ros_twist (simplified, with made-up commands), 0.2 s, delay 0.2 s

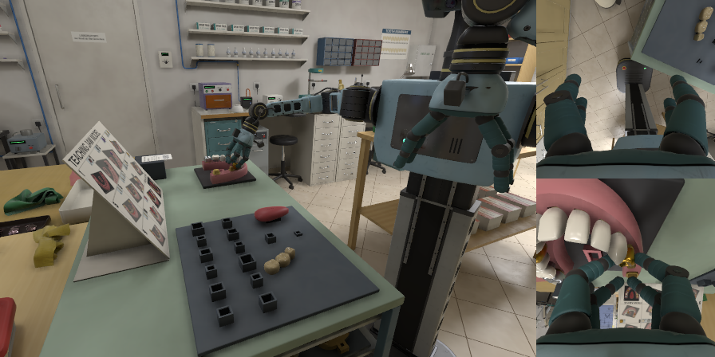R 257 -636 76, 51 -12 -85, 24 97 0, 20, tips 18 -17 131, 19 18 132, -19 10 129, -19 -10 129. L 398 105 280, 0 0 -100, 0 -100 0, 112, tips 19 66 131, 19 -66 131, -19 -66 131, -19 66 131. Base. Camera 868 197 418, -64 -67 -37, -72 69 0

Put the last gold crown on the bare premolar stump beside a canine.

right_twist: {linear: {x: 0.000, y: 0.000, z: 0.000}, angular: {x: 0.00, y: 0.00, z: 0.00}}
right_gripper: {position: 0.032}
right_thumb: {thumb_x: 0.000, thumb_y: -0.026, thumb_z: -0.004}
right_index: {index_x: 0.000, index_y: 0.026, index_z: -0.004}
right_middle: {middle_x: 0.000, middle_y: 0.030, middle_z: 0.003}
right_ring: {ring_x: 0.000, ring_y: -0.030, ring_z: 0.003}
left_twist: {linear: {x: 0.000, y: 0.000, z: 0.000}, angular: {x: 0.00, y: 0.00, z: 0.00}}
left_gripper: {position: 0.112}
left_thumb: {thumb_x: 0.000, thumb_y: 0.000, thumb_z: 0.000}
left_index: {index_x: 0.000, index_y: 0.000, index_z: 0.000}
left_middle: {middle_x: 0.000, middle_y: 0.000, middle_z: 0.000}
left_ring: {ring_x: 0.000, ring_y: 0.000, ring_z: 0.000}
cmd_vel: {linear: {x: 0.000, y: 0.000}, angular: {z: 0.00}}
